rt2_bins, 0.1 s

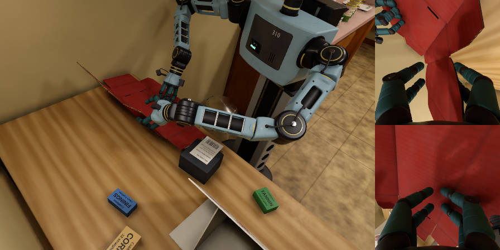R 436 -184 805, 49 31 -82, -68 -46 -58, 12, tips 19 -15 131, 19 13 130, -19 14 131, -19 -15 131. L 593 -35 918, 21 -79 -57, 70 53 -47, 53, tips 18 37 131, 19 -33 131, -19 -33 131, -19 37 131. Base. Camera 878 591 1541, -43 -57 -70, -85 51 11

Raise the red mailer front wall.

0 128 128 128 128 128 128 174 128 128 128 128 129 128 128 128 128 128 128 128 119 127 128 131 116 120 177 128 129 129 128 126 129 128 125 129 128 130 129 128 128 128
